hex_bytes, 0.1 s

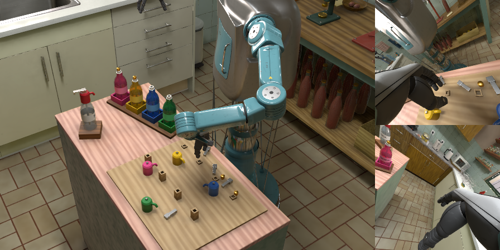R -165 973 2056, 0 100 0, -98 0 -20, 96, tips 15 -12 123, 21 106 124, 4 106 125. L 47 1114 1210, 0 100 -1, -36 -1 -93, 27, tips 15 -26 125, 24 -68 125, 6 -68 125. Base. Camera 2098, 0 63 77, 100 0 0

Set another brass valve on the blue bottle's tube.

80080080080080080000080080080080080080080080080091582385A81680A857B7B800800800800800800800800800800800800
